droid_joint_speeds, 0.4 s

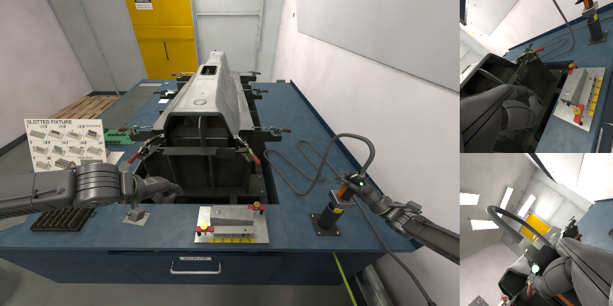R joints 37 68 -70 68 34 65 131, 517 -370 1042, 14 97 20, 98 -17 14, 0, tips 12 39 100, 16 45 102, 4 30 98, -9 41 100, -23 70 92. L joints 114 69 -124 137 60 -48 48, 422 182 1047, 0 0 -100, -86 51 0, 0, tips 28 -66 79, 24 -92 102, 5 -34 54, -8 -32 50, -19 -31 46. Torso joints 796. Base. Head 0 40. Camera 139 -2 1475, 76 0 -65, 0 -100 0

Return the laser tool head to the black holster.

[-0.02, -0.05, -0.01, -0.07, -0.01, 0.04, -0.02, 1.00, 0.000, 0.000, 0.000, 0.000, 0.000, 0.000, 0.000, 0.000, 0.000, 0.000, 0.000, 0.000, 0.000, 0.000, 0.000, 0.00, 0.00, 0.00, 0.00, 0.00, 0.00, 0.00, 1.00, 0.000, 0.000, 0.000, 0.000, 0.000, 0.000, 0.000, 0.000, 0.000, 0.000, 0.000, 0.000, 0.000, 0.000, 0.000, 0.000, 0.000, 0.000, 0.000, 0.00, 0.00]
